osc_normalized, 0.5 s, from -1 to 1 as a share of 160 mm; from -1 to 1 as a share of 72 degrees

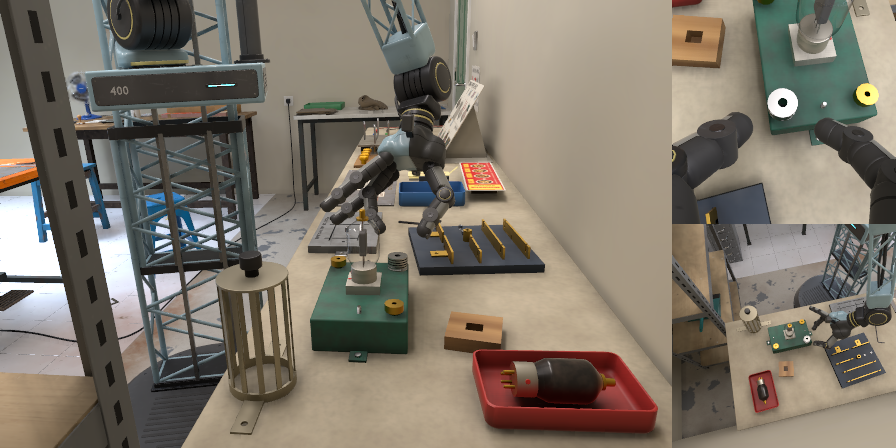R 496 450 114, 57 -28 -77, -43 -90 1, 51, tips 0 -38 176, 30 124 157, 0 36 178, -30 125 157. Base. Camera 1281 264 380, -95 9 -31, 11 99 -5

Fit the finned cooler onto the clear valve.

[0.123, -0.051, -0.157, 0.001, -0.007, -0.001, 0.43, 0.000, 0.032, -0.004, 0.000, -0.013, 0.009, 0.000, -0.048, -0.006, 0.000, -0.009, 0.006, 0.000, 0.000, 0.000]
